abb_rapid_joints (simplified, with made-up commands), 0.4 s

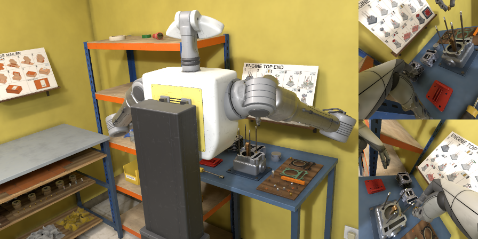R joints 53 37 -57 128 40 -83 56, 551 -2 265, -3 4 -100, 83 56 0, 0, tips 17 40 134, 17 62 135, 7 48 72, -10 45 64. L joints 7 55 -21 135 40 -72 27, 505 296 181, 0 0 -100, -91 41 0, 104, tips 9 10 133, 25 -112 135, 6 -113 135, -11 -113 131. Torso joints 881. Base. Camera -872 -707 817, 73 61 -31, 62 -78 -8
T_ROB_R: MoveAbsJ [52.8,36.8,-57.4,127.6,39.6,-83.2,55.7], v10, fine, tool0;
T_ROB_R: g_MoveTo 0.0;
T_ROB_R: Set_thumb [16.8,40.3,134.4];
T_ROB_R: Set_index [17.1,61.9,135.5];
T_ROB_R: Set_middle [7.3,47.6,72.2];
T_ROB_R: Set_ring [-10.5,44.8,63.8];
T_ROB_L: MoveAbsJ [7.2,55.2,-21.2,134.8,40.0,-72.4,27.3], v10, fine, tool0;
T_ROB_L: g_MoveTo 103.7;
T_ROB_L: Set_thumb [8.8,10.0,133.1];
T_ROB_L: Set_index [24.9,-112.4,134.9];
T_ROB_L: Set_middle [6.5,-112.7,135.3];
T_ROB_L: Set_ring [-11.4,-113.2,131.3];
Set_torso [881.3];
Set_base [0.0,0.0,0.0];

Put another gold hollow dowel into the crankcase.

T_ROB_R: MoveAbsJ [55.7,28.7,-61.4,126.7,38.6,-84.0,55.1], v300, fine, tool0;
T_ROB_R: Set_thumb [16.8,47.3,132.4];
T_ROB_R: Set_index [18.1,55.5,133.6];
T_ROB_R: Set_middle [7.2,47.4,72.7];
T_ROB_R: Set_ring [-10.5,44.8,63.7];
T_ROB_L: MoveAbsJ [7.2,55.2,-21.3,134.9,39.9,-72.5,27.4], v10, fine, tool0;
T_ROB_L: Set_thumb [8.8,9.9,133.1];
T_ROB_L: Set_index [24.9,-112.5,134.8];
T_ROB_L: Set_middle [6.5,-112.5,135.3];
